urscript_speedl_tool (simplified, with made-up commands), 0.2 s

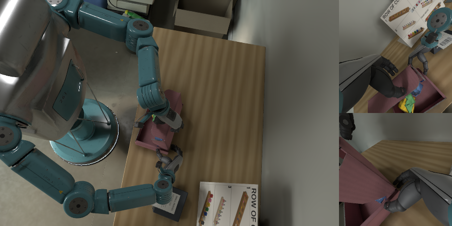R 69 1052 173, -40 60 69, 92 30 27, 56, tips 15 11 124, 21 82 126, 4 82 125. L 55 889 236, -20 98 6, -94 -20 29, 50, tips 15 -15 125, 21 -79 125, 4 -79 126. Base. Camera 1919, 8 95 30, 100 -8 0

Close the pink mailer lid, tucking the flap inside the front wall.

right: speedl(in_tool([0.000, 0.000, 0.000, 0.00, 0.00, 0.00]), a=5)
right: rq_move(107)
right: set_thumb([0.000, 0.000, 0.000])
right: set_index([0.000, 0.000, 0.000])
right: set_middle([0.000, 0.000, 0.000])
left: speedl(in_tool([-0.003, 0.086, 0.082, 0.00, 0.00, 0.00]), a=5)
left: rq_move(121)
left: set_thumb([0.005, 0.006, 0.001])
left: set_index([0.000, 0.000, 0.000])
left: set_middle([0.000, 0.000, 0.000])
set_base([0.000, 0.000, 0.00])
